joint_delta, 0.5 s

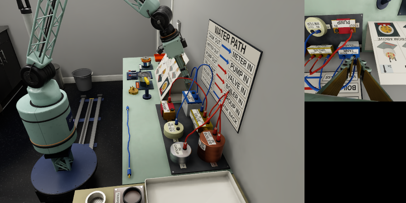R joints 16 25 103 12 29 -15, 860 -200 197, 43 -1 -90, 16 98 6, 13. Torso joints 31. Camera 554 -1172 701, 10 83 -55, 99 -12 0

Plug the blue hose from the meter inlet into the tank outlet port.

R492518523503407456487
